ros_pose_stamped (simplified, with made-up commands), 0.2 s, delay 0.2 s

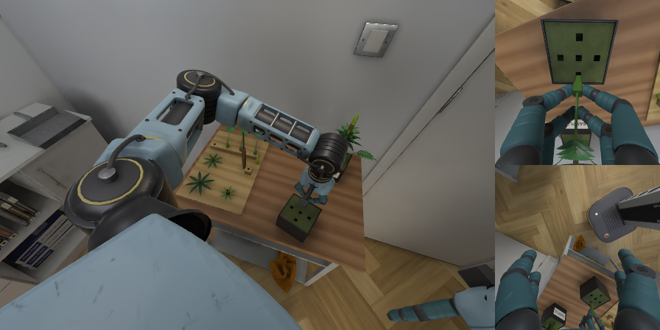R 339 -138 249, 0 0 -100, -87 50 0, 112, tips 19 -66 131, 19 66 131, -19 66 131, -19 -66 131. L 460 164 130, 21 4 -98, -21 98 0, 6, tips 19 11 129, 19 -11 130, -19 -5 131, -19 5 131. Base. Head 49 50. Camera 105 58 637, 43 49 -76, 75 -66 0
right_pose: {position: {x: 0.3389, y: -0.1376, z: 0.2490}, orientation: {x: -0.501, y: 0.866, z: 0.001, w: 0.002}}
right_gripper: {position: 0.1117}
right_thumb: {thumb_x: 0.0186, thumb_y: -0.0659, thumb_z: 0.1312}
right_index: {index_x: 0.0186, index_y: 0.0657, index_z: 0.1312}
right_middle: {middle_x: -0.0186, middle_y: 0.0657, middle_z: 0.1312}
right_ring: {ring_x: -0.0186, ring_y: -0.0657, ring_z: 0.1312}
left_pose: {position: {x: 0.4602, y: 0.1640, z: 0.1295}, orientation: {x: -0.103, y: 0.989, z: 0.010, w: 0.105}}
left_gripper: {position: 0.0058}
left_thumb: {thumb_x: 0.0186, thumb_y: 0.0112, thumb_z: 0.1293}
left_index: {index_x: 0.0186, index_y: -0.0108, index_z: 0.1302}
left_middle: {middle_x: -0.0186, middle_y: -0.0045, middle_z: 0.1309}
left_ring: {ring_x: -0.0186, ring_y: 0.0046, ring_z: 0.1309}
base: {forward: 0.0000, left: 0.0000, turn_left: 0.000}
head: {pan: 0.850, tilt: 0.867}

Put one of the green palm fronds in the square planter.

right_pose: {position: {x: 0.3389, y: -0.1377, z: 0.2489}, orientation: {x: -0.501, y: 0.866, z: 0.001, w: 0.002}}
left_pose: {position: {x: 0.4606, y: 0.1648, z: 0.1248}, orientation: {x: -0.099, y: 0.989, z: 0.004, w: 0.111}}
left_gripper: {position: 0.0000}
left_thumb: {thumb_x: 0.0186, thumb_y: -0.0139, thumb_z: 0.1146}
left_index: {index_x: 0.0186, index_y: 0.0291, index_z: 0.0983}
left_middle: {middle_x: -0.0186, middle_y: 0.0351, middle_z: 0.0958}
left_ring: {ring_x: -0.0186, ring_y: -0.0350, ring_z: 0.0957}
base: {forward: 0.0000, left: 0.0002, turn_left: 0.000}
